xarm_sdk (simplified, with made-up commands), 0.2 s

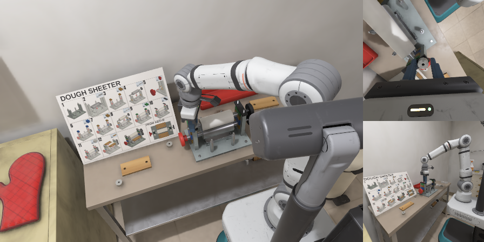R 408 218 923, 0 0 -100, -86 52 0, 33. Base. Camera -227 367 1697, 65 -11 -75, -28 -95 -10
arm.set_servo_cartesian([407.5, 217.6, 923.2, 180.0, 0.0, -121.2])
arm.set_gripper_position(256)
base.move(0.0, 0.0, 0.0)

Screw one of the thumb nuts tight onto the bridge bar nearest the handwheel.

arm.set_servo_cartesian([407.8, 218.6, 924.0, 180.0, 0.0, -97.7])
